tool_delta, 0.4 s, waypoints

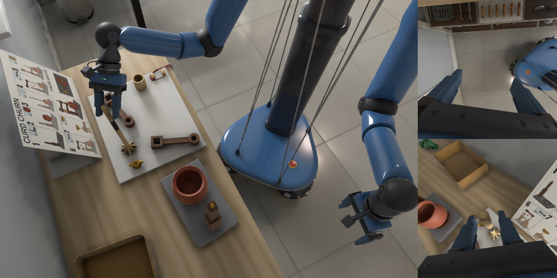R -319 782 469, -14 71 -69, -98 0 20, 42. L 391 873 157, -6 99 -9, -21 7 97, 94. Base. Camera 1054, -1 90 44, 100 2 0

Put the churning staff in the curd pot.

R500500500500500500458 L500500500 B500500500
